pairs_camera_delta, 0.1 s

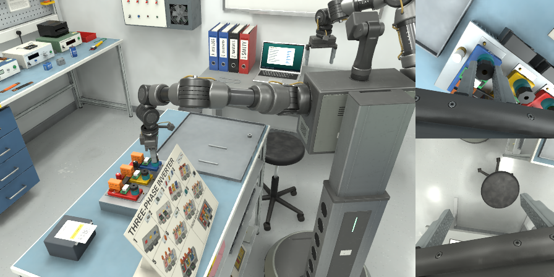R 534 -369 1582, 3 83 55, -100 5 -3, 110. L -224 79 1379, 3 83 56, 9 56 -82, 26. Base. Camera 928, -3 -83 -55

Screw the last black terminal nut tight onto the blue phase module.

R: position x=+0 y=+0 z=+0 | L: position x=+1 y=+0 z=+0 rotation rx=+0.8 ry=+24.2 rz=+16.0 grip=-26 | base forward=+0 left=+0 turn_left=+0.0
